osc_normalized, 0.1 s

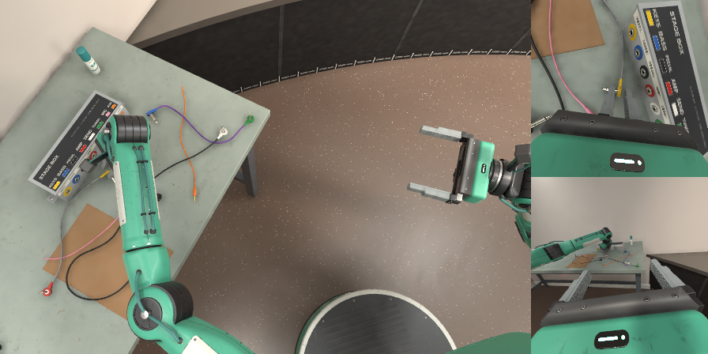R 509 -68 246, 56 82 -7, 83 -56 5, 110. L 768 586 28, 4 53 -85, 94 28 22, 17. Camera 340 288 959, 30 -8 -95, -29 -96 -1

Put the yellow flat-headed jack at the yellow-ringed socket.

[0.000, 0.000, 0.000, 0.000, 0.000, 0.000, -1.00, 0.000, 0.000, 0.000, 0.000, 0.000, 0.000, 0.69]
